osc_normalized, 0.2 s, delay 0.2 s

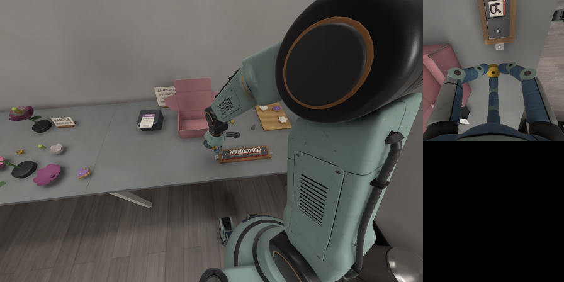R 385 157 106, 10 4 -99, -81 58 -6, 18, tips 0 -18 146, 15 9 146, -14 8 146. Base. Head -6 57. Camera 41 203 700, 54 -5 -84, -10 -100 0

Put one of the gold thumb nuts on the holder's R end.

[-0.012, -0.095, -0.068, 0.000, 0.027, 0.017, 0.95, 0.000, 0.000, 0.000, 0.000, 0.000, 0.000, 0.000, 0.000, 0.000, 0.000, 0.000, 0.000, 0.000, 0.000]
